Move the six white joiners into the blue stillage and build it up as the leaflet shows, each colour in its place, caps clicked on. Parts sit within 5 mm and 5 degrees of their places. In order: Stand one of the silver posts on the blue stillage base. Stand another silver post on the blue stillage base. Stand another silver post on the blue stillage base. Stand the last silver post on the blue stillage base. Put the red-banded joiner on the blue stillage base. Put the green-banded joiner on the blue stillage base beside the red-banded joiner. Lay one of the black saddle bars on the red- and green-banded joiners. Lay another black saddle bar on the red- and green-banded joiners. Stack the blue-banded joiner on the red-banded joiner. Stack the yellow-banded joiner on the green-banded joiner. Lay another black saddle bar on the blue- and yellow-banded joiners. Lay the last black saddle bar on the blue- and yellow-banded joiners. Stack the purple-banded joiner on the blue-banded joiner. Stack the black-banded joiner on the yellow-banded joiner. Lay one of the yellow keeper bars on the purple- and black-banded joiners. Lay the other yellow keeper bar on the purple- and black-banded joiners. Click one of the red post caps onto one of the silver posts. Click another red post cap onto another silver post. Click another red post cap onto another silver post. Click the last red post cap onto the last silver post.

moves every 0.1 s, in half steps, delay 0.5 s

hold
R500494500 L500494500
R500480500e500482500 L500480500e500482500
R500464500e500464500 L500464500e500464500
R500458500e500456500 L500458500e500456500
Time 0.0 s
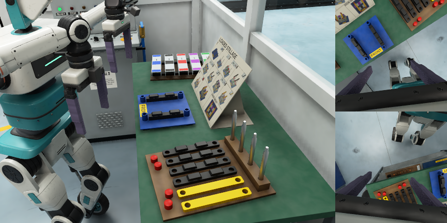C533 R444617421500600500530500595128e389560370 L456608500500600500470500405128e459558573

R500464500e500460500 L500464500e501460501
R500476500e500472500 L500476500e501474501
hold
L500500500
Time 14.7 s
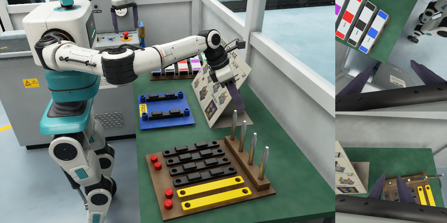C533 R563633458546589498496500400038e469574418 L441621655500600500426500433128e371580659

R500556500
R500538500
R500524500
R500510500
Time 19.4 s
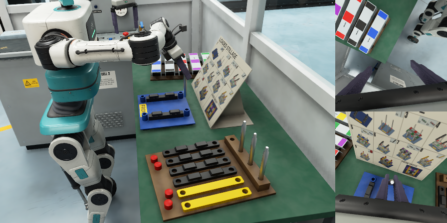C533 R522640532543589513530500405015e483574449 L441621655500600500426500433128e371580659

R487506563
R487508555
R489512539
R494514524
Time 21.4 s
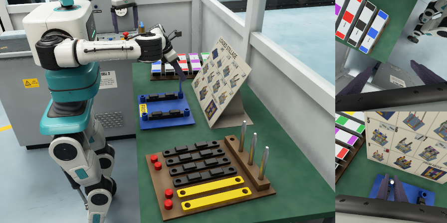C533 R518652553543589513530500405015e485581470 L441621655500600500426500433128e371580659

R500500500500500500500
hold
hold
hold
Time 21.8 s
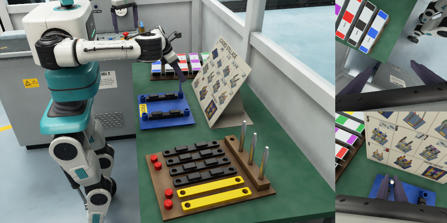C533 R518653553543589514530500405015e485581470 L441621655500600500426500433128e371579659

R500500500500500500523
hold
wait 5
R500486500
R500468500
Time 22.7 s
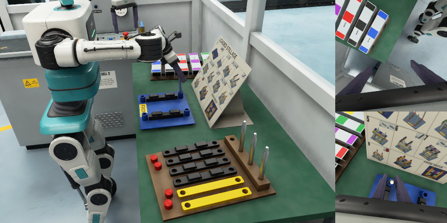C533 R518653553543589514530500405037e485581470 L441621655500600500426500433128e371579659

R500446500
R500426500
R505416490
R513416472499502501500
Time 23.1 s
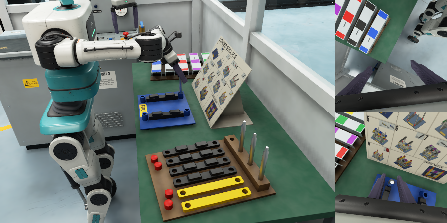C533 R518653553543589514530500405038e485581470 L441621655500600500426500433128e371579659

R524444443499504501500
R537480419500504500500
R542500403500504500500
R542504400500506500500
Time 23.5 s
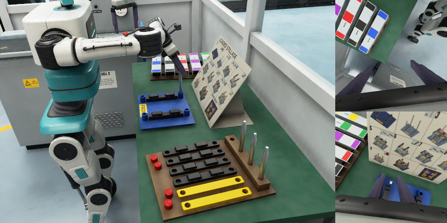C533 R518642553543589514530500405038e485575469 L441621655500600500426500433128e371579659

R544504402500506500500
R544504402500504500500e479500425
R544502402499504501500
R542502403499506501500
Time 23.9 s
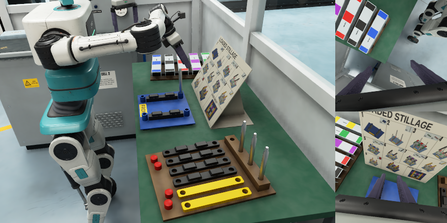C533 R523630542544589513528500404038e484570459 L441621655500600500426500433128e371579659

R542504403500506500500
R544502402500506500500
R544502399499506499500
R544502402499504499500
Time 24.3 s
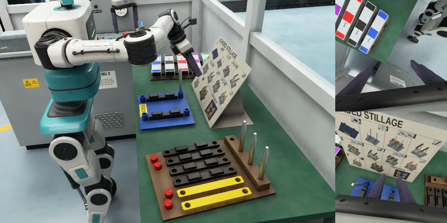C533 R533631520544589511525500403038e481571440 L441621655500600500426500433128e371579659

R542502403500504500500
R542502403500506500500
R544502402500506500500e478498472
R544502402500506500500e483502478
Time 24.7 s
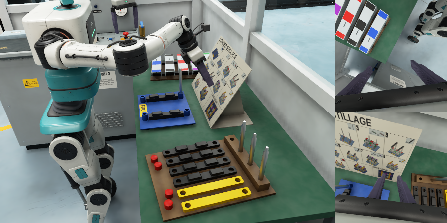C533 R542631499544589510521500402038e475573427 L441621655500600500426500433128e371579659

R544502402499506499500e484506482 Le499498501
R541504402499506499500e488502487
R539502412e492504491
R533502425500504500500
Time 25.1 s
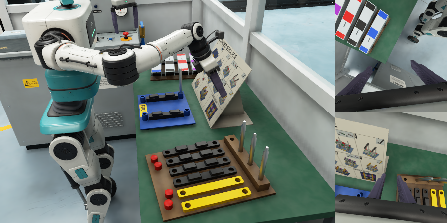C533 R552632477544589508517500402038e469575418 L441621655500600500426500433128e371579659

R524504443
R518502460499502499500
R511500479
R503500492
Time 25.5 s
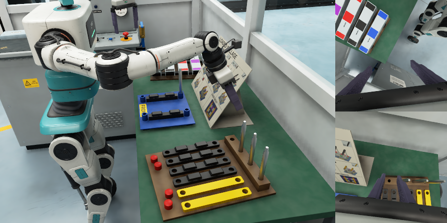C533 R561633456545589506513500401038e466575414 L441621655500600500426500433128e371579659

hold
hold
R500520500
R500540500
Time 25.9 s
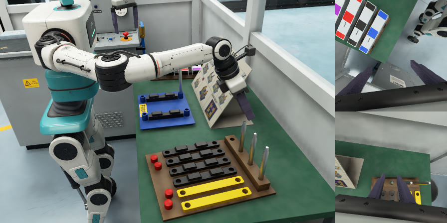C533 R567633443545589506512500401038e466576414 L441621655500600500426500433128e371579659

R499560499
R500570500
R500568500
R500556500
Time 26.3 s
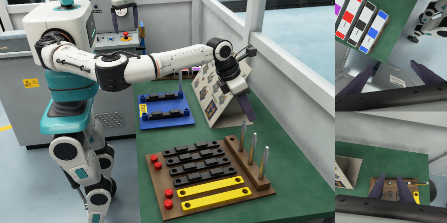C533 R567633442545589505511500401038e466576414 L441621655500600500426500433128e371579659

R500538500
R500524500
R500510500
hold
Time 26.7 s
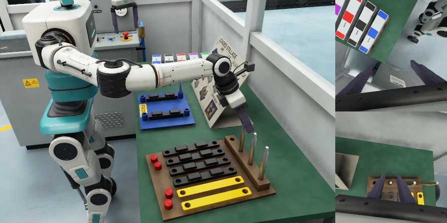C533 R567647442545589505511500401038e466581414 L441621655500600500426500433128e371579659

hold
R500500500500500500462
hold
hold
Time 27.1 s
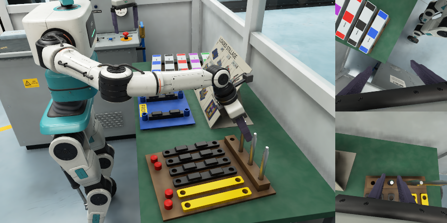C533 R567654442545589505511500401038e466585414 L441621655500600500426500433128e371579659

hold
hold
hold
R500498500
R500488500
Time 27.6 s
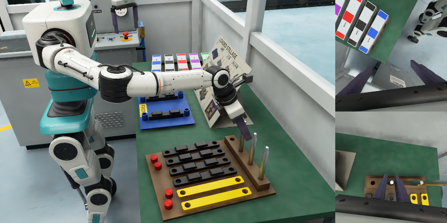C533 R567654442545589505511500401016e466585414 L441621655500600500426500433128e371579659

R500472500
R500452500
R500442500
R499462501
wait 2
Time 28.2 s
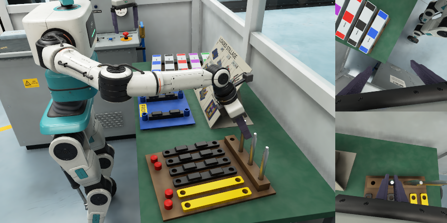C533 R567653442545589505511500401015e466584414 L441621655500600500426500433128e371579659

hold
R495498518500496500500
R489496539500490500500
R484492560500484500500
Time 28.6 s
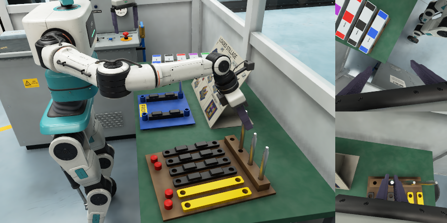C533 R567644442545589505511500401015e466581414 L441621655500600500426500433128e371579659

R477492577500478500500
R468492590500474500500e505492503
R461492597501470501500e505492506
R456490601501468501500e504494507
R452492599501468501500e509496510
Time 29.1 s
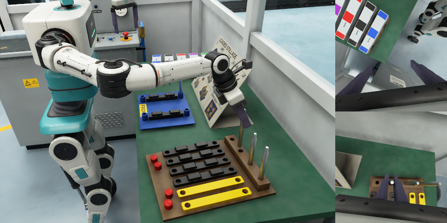C533 R566644446545589506515500401015e466581414 L441621655500600500426500433128e371579659

R448494598500470500500
R445494595500470500500
R440496591501468501500
R435498590501468501500
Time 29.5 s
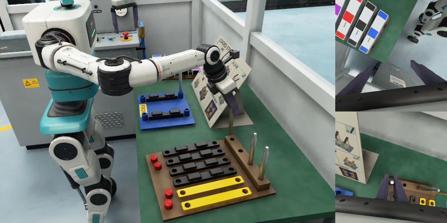C533 R559642464543589515533500406015e467580415 L441621655500600500426500433128e371579659

R433500587501468501500
R430500584500466500500
R425498581500466500500e513494521
R422498578501468501500e512494516
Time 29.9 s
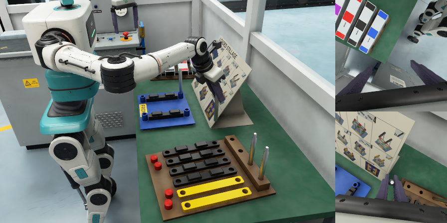C533 R548640486539589524554499416015e468579417 L441621655500600500426500433128e371579659

R418498573501466501500e513498521
R415500570500466500500
R411500566500466500500
R410498561500466503500
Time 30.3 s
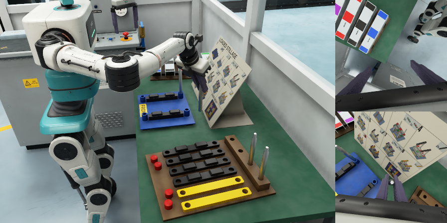C533 R533640505531589533573499432015e471580420 L441621655500600500426500433128e371579659

R406498557500464503500
R405500553501464501500
R414500542500468500500
R426500531500474500500e510496520
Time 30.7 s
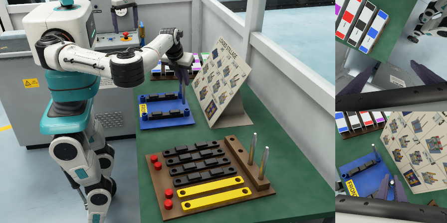C533 R516640521522589540588499452015e474579424 L441621655500600500426500433128e371579659

R445498522501480501500e506496513
R462500515501486501500e505500512
R480500507e503500506
R493500501500498500500 Le501506501
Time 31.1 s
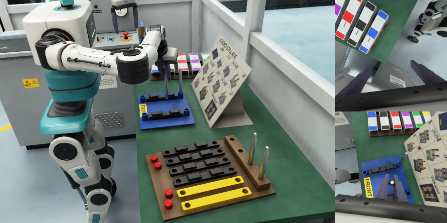C533 R495640534511589544597500477015e477580430 L441621655500600500426500433128e371579659

hold
hold
hold
hold
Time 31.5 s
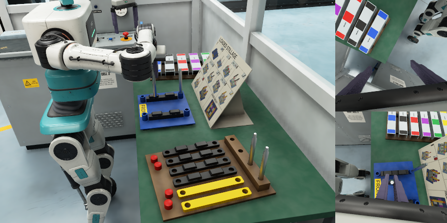C533 R483640539503589545600500492015e479579433 L441621655500600500426500433128e371579659

R487500512
R472500522
R459502532
R454504536
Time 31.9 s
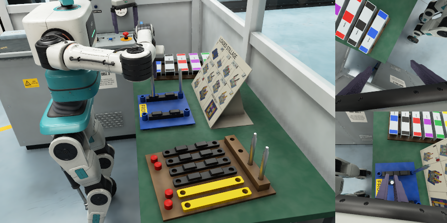C533 R482640539503589545600500493015e479579433 L441621655500600500426500433128e371579659

R456508534
R462510529
R472512520
R484514512
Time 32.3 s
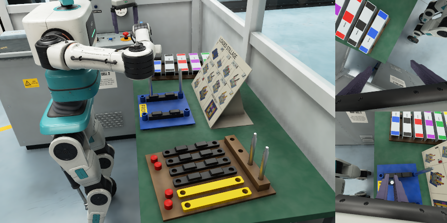C533 R478640542503589545600500493015e480579436 L441621655500600500426500433128e371579659

R494512505
R499510501
R500510500
R500508500
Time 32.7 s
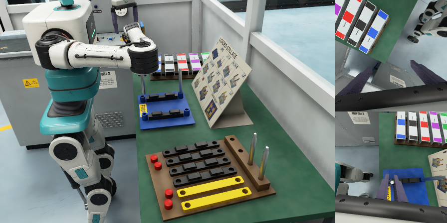C533 R469642549503589545600500493015e483580445 L441621655500600500426500433128e371579659

R500508500
R500512500e500500503
R500518500
R500522500
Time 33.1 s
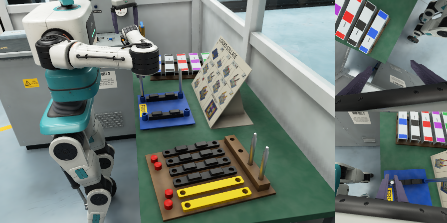C533 R467645550503589545600500493015e483581447 L441621655500600500426500433128e371579659

R500524500
R499522499
R500518500
R500512500
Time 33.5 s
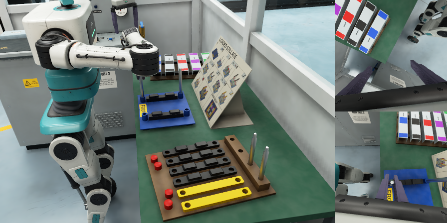C533 R467647550503589545600500493015e483582447 L441620655500600500426500433128e371579659

R500506500
hold
hold
R500502500500500500523
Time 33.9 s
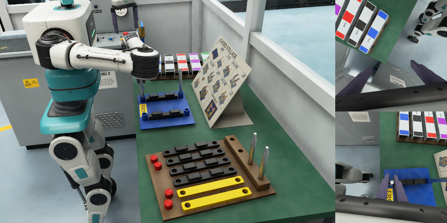C533 R467652550503589545600500493015e483585447 L441621655500600500426500433128e371579659

hold
hold
hold
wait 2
R500490500
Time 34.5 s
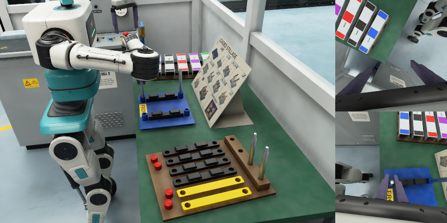C533 R467653550503589545600500493015e483586447 L441621655500600500426500433128e371579659

R500472500
R500448500
R500430500
R510418499500502500500
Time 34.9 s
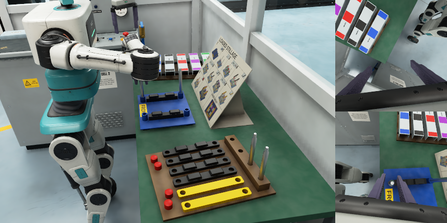C533 R467653550503589545600500493038e483586447 L441621655500600500426500433128e371579659

R527416494499506501500e496448490
R553436487499512501500e492458483
R583470479500520500500
R602494470500526500500
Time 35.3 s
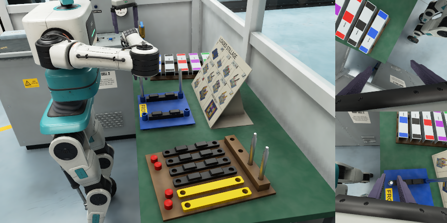C533 R467645550503589545600500493038e483583447 L441621655500600500426500433128e371579659

R607504464500526500500
R604504458500526500500
R600502453500526500500
R598502447500526497500
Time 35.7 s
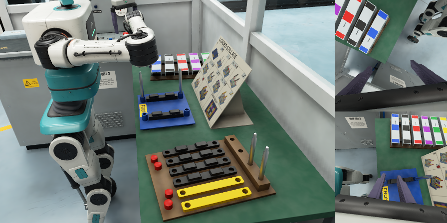C533 R476630548506589545599500486038e482573445 L441621655500600500426500433128e371579659

R595504442500524497500
R591504437499524499500e487496474
R587502433499524499500
R585500430500524500500
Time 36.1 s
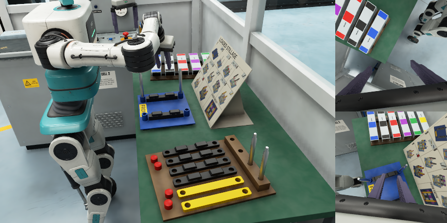C533 R499630540514589543594501467038e480574438 L441621655500600500426500433128e371579659

R581502425500524500500
R578502419499524499500
R573502416499522499500
R569502415500522497500
